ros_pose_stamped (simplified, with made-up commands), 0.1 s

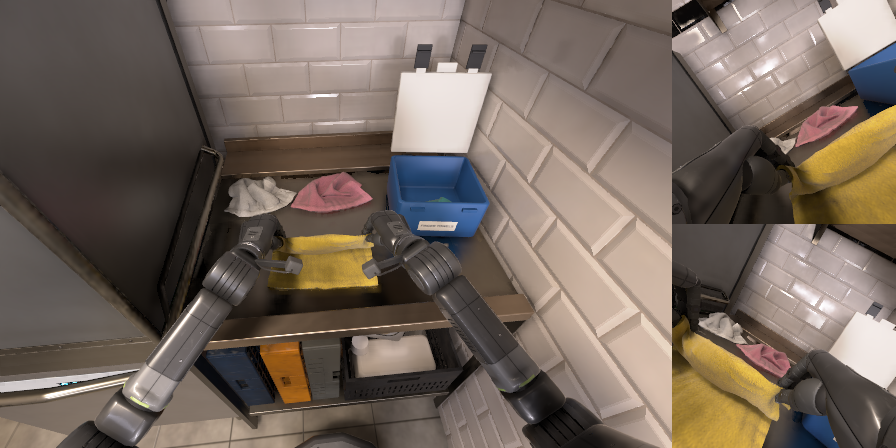R 526 -132 953, 47 22 -85, 86 11 50, 0, tips 15 45 125, 23 54 127, 7 54 128, -12 47 121, -27 49 110. L 548 82 948, 49 -19 -85, -86 5 -50, 0, tips 15 -41 125, 22 -52 126, 3 -50 126, -12 -47 122, -28 -49 109. Base. Head -6 46. Camera 72 -9 1476, 69 -7 -72, -10 -100 0
right_pose: {position: {x: 0.5263, y: -0.1317, z: 0.9534}, orientation: {x: 0.619, y: 0.737, z: 0.246, w: 0.112}}
right_gripper: {position: 0.0000}
right_thumb: {thumb_x: 0.0147, thumb_y: 0.0455, thumb_z: 0.1249}
right_index: {index_x: 0.0231, index_y: 0.0543, index_z: 0.1268}
right_middle: {middle_x: 0.0073, middle_y: 0.0544, middle_z: 0.1282}
right_ring: {ring_x: -0.0125, ring_y: 0.0471, ring_z: 0.1214}
right_little: {little_x: -0.0274, little_y: 0.0494, little_z: 0.1096}
left_pose: {position: {x: 0.5482, y: 0.0816, z: 0.9476}, orientation: {x: -0.646, y: 0.713, z: -0.244, w: 0.120}}
left_gripper: {position: 0.0000}
left_thumb: {thumb_x: 0.0149, thumb_y: -0.0411, thumb_z: 0.1253}
left_index: {index_x: 0.0224, index_y: -0.0523, index_z: 0.1263}
left_middle: {middle_x: 0.0032, middle_y: -0.0502, middle_z: 0.1256}
left_ring: {ring_x: -0.0124, ring_y: -0.0469, ring_z: 0.1220}
left_little: {little_x: -0.0280, little_y: -0.0486, little_z: 0.1092}
base: {forward: 0.0000, left: 0.0000, turn_left: 0.000}
head: {pan: -0.098, tilt: 0.798}

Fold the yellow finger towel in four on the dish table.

right_pose: {position: {x: 0.5070, y: -0.1328, z: 0.9428}, orientation: {x: 0.615, y: 0.735, z: 0.258, w: 0.123}}
right_thumb: {thumb_x: 0.0204, thumb_y: 0.0845, thumb_z: 0.1035}
right_index: {index_x: 0.0189, index_y: 0.0298, index_z: 0.1154}
right_middle: {middle_x: 0.0047, middle_y: 0.0385, middle_z: 0.1190}
right_little: {little_x: -0.0275, little_y: 0.0498, little_z: 0.1096}
left_pose: {position: {x: 0.5324, y: 0.0851, z: 0.9370}, orientation: {x: -0.642, y: 0.711, z: -0.256, w: 0.131}}
left_thumb: {thumb_x: 0.0195, thumb_y: -0.0806, thumb_z: 0.1040}
left_index: {index_x: 0.0182, index_y: -0.0278, index_z: 0.1146}
left_middle: {middle_x: 0.0048, middle_y: -0.0395, middle_z: 0.1201}
left_ring: {ring_x: -0.0124, ring_y: -0.0475, ring_z: 0.1219}
left_little: {little_x: -0.0279, little_y: -0.0486, little_z: 0.1092}
head: {pan: -0.097, tilt: 0.799}
